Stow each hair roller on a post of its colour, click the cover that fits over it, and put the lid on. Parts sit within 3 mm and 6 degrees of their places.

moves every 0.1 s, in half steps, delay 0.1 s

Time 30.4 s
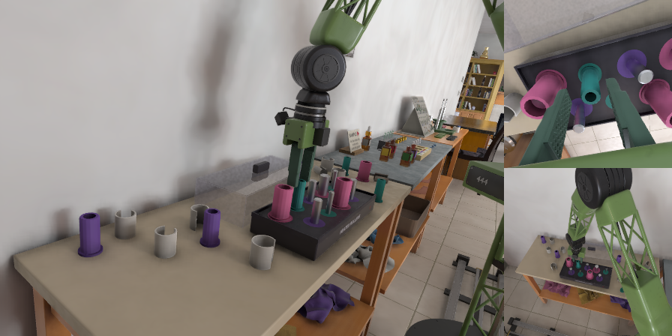C516 R534554420500600500560500580045e590389430

R397490447502500499500
R385508442
R387512442
R385516442
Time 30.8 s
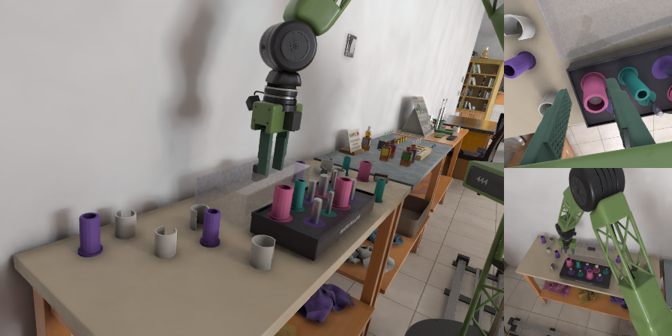C516 R513552409501600501560499580045e581400424

R385518442
R385518442
R385518442
R387518442
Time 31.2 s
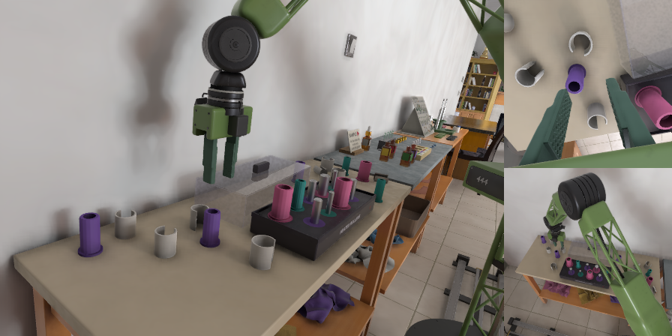C516 R487555396501600501560499580045e568416417

R387518442
R385518442499498502500
R390518445
R402520452
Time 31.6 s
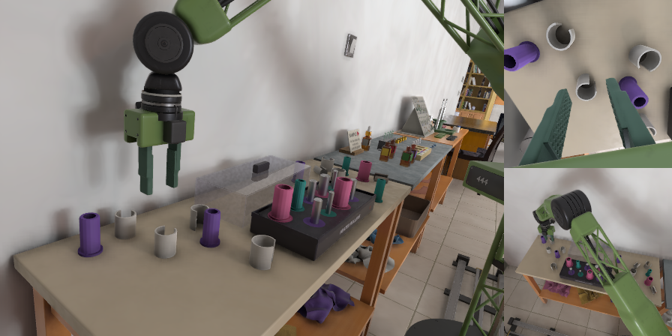C516 R463558384501600501559499581045e556438410

R417522458
R434524467
R453522476
R471518486
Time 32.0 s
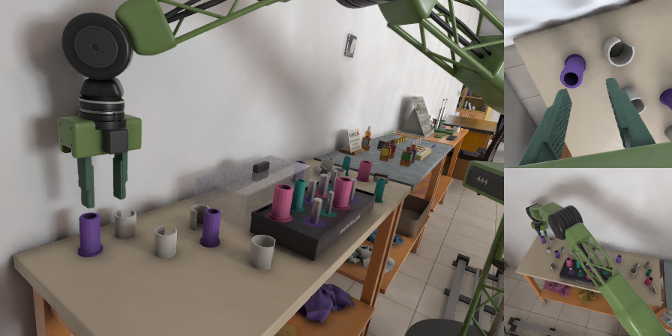C516 R446563376500600501559499581045e548458406

R486514494
hold
hold
R500500500
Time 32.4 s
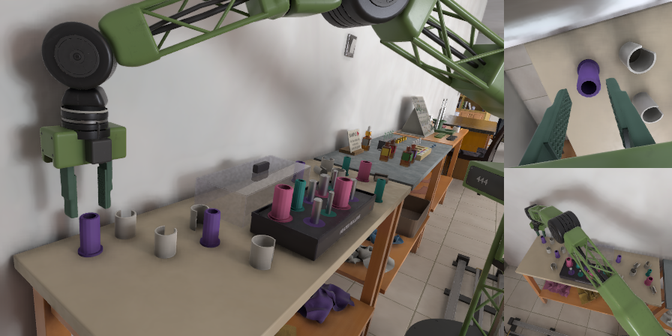C516 R443565374500600500559500581045e547461405

hold
hold
R500510500
R501524502
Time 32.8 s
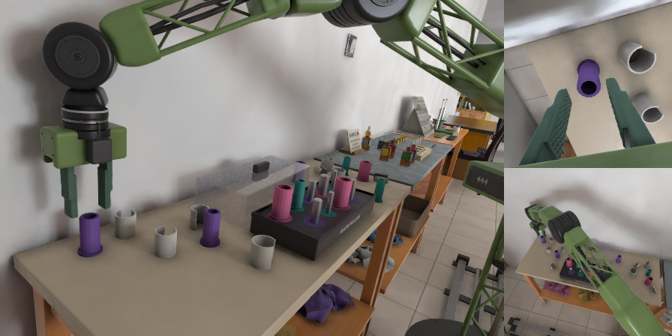C516 R443565374500600500559500581045e547461405

R501536502
R500538500
R500532500
R500520500
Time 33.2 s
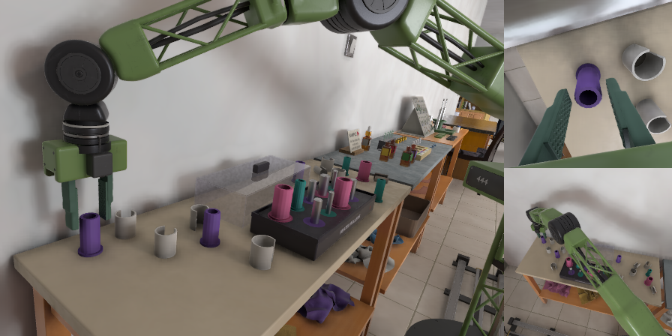C516 R443573374500600500559500581045e545465405

R500506500
hold
hold
hold
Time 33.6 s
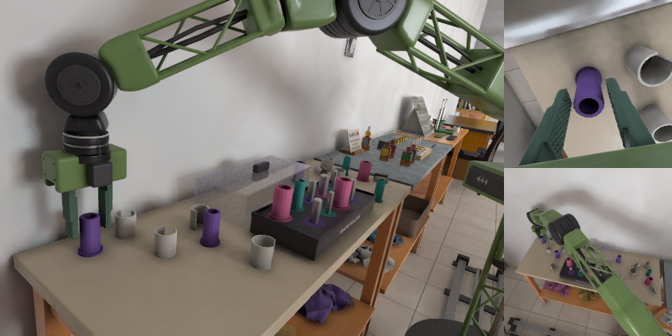C516 R443575374500600500559500581045e545466405

R500500500500502500482
hold
hold
hold
R500500500500500500494
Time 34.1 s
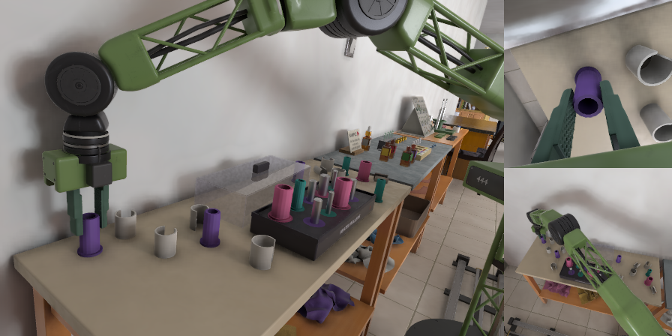C516 R443575374500600500560500580030e545466405

hold
R500494500
R500482500
R502458501
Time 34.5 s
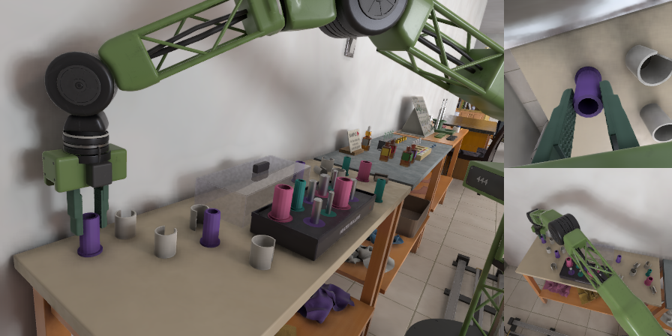C516 R443574374500600500560500580030e545465405

R507432502
R526416509
R553416516
R578424523
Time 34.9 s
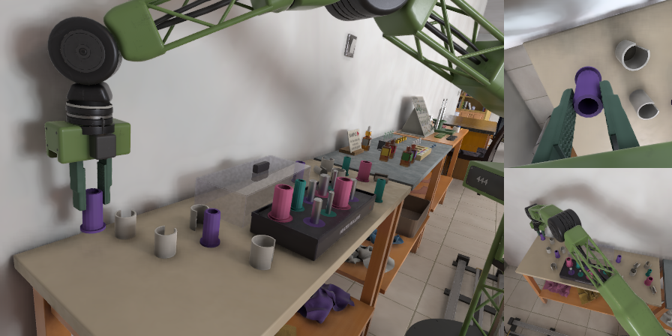C516 R447559376499600500560500580030e552448407

R594446528
R606468533
R613480535
R617486534
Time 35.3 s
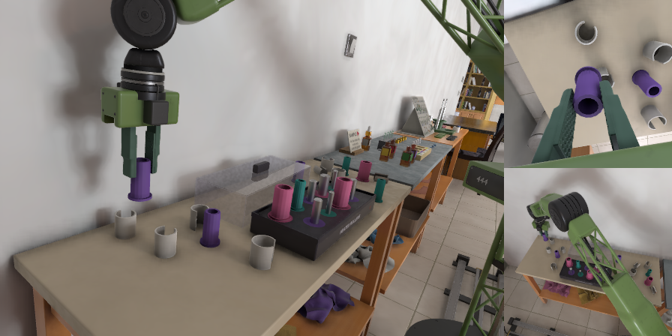C516 R469549382499600500560501580030e565422411

R617490536
R617490536
R617488536
R617488536
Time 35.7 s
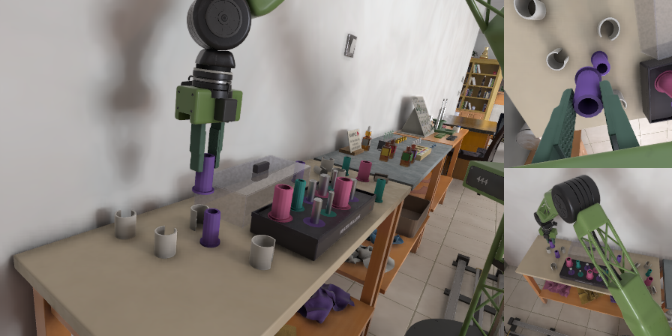C516 R494546390499600500560501580030e579403415

R617488536
R615490535
R615492535
R608496533
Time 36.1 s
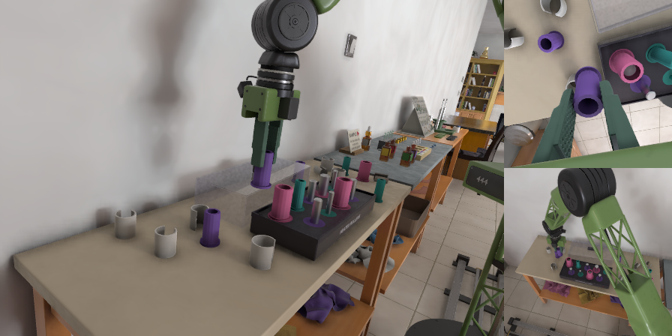C516 R520544397499600500560501580030e593389419

R596500530
R580510524
R560518520
R541522513
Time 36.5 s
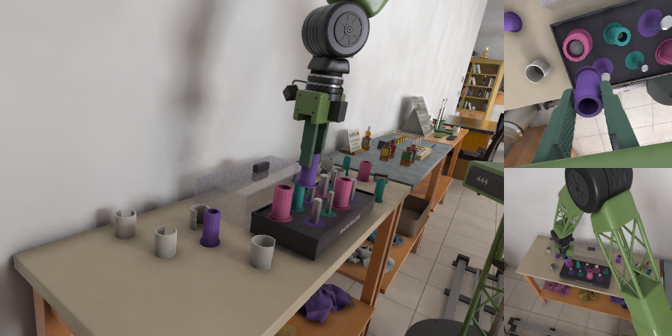C516 R540544403499600500560500580030e600383421

R521522506
R507516502
hold
hold
